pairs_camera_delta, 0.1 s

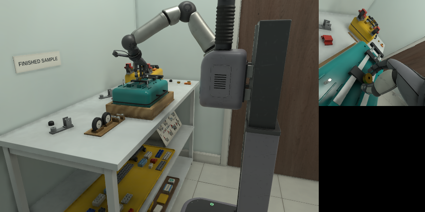R -101 -147 1187, 2 95 31, 44 -28 85, 33, tips 12 17 104, 20 62 106, 5 62 105, -9 35 50. Base. Camera 1153, -1 -95 -31

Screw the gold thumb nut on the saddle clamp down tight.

position x=+0 y=+0 z=+0 rotation rx=-0.6 ry=-33.3 rz=-10.8 grip=+1 thumb thumb_x=+0 thumb_y=-1 thumb_z=+0 index index_x=+0 index_y=+0 index_z=+0 middle middle_x=+0 middle_y=+1 middle_z=+0 ring ring_x=+0 ring_y=-1 ring_z=+4
